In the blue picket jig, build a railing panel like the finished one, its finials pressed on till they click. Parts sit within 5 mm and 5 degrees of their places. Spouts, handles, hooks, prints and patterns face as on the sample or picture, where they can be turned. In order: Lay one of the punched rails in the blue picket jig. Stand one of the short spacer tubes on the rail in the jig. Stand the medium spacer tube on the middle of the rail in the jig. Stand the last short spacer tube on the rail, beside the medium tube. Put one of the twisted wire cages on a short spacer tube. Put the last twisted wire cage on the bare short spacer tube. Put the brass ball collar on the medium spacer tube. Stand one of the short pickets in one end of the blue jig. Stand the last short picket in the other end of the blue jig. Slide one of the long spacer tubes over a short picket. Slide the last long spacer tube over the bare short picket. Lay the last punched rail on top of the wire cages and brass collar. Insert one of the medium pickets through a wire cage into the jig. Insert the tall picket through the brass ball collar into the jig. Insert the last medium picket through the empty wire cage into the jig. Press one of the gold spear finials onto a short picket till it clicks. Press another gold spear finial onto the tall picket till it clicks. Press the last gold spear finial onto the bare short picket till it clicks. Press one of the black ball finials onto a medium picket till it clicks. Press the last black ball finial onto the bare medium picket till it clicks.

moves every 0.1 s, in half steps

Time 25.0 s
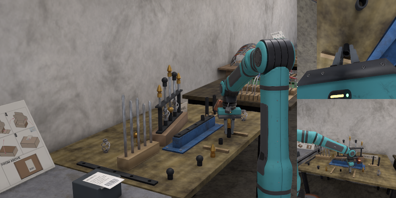C514 R597660706500600500400500505020

hold
hold
hold
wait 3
R499476498
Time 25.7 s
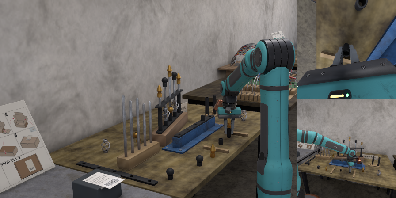C514 R597660706500600500400500505020

R495452498
R477422501
R454406503
R424408509
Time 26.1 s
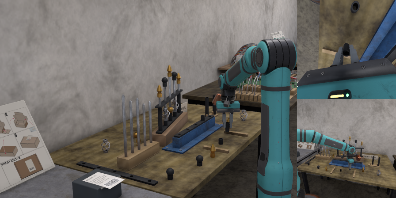C514 R594650707500600500400500505020

R403420510
R389434512
R382440512
R379442514
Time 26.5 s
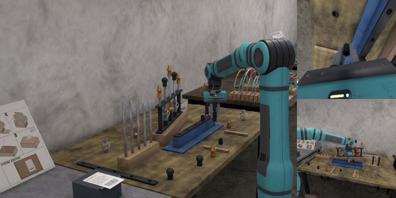C514 R577638709500600500400500505020

R380448513
R395482512
R418520509
R450544505
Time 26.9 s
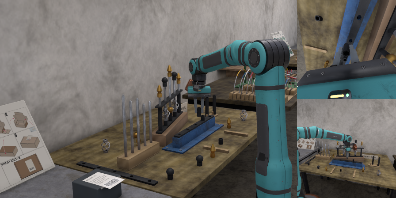C514 R559634711500600500400500505020

R477544501500502500500
R495530498
R499516498
hold
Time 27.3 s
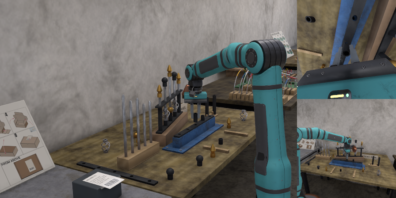C514 R556640712500600500400500506020

hold
hold
R500508496
R500516496
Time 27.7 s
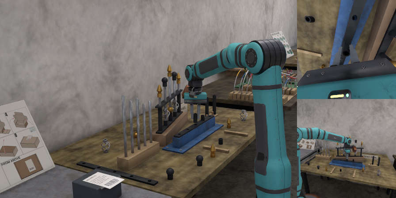C514 R555641712500600500400500506020

R500518496
R501512497500500500515
hold
hold
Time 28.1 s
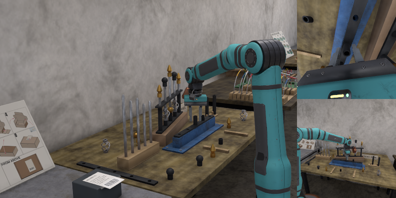C514 R556644712500600500400500506035

hold
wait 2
R499474498
R502450495
R511420485500506500500
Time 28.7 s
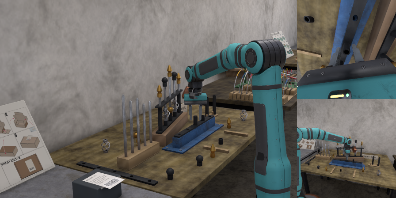C514 R556641712500600500400500506035

R525412471500512500508
R548440447500516500500
R569482425500518500500
R584518409500518500500
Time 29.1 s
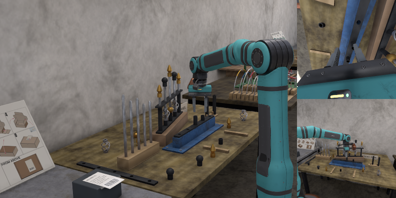C514 R562631705500600500401500514043

R587534405500518500500
R586544408502518499500
R579556413502518499500
R563572432502516499500
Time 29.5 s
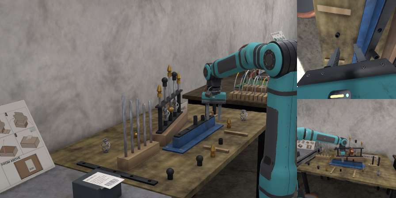C514 R575636691500600500403500523043

R543584451499516498500
R523576476
R511558489
R503534497
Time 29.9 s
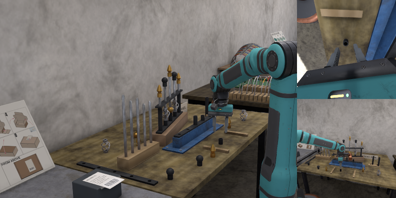C514 R582650684500600500405500531043

hold
R499504498
hold
R501498497
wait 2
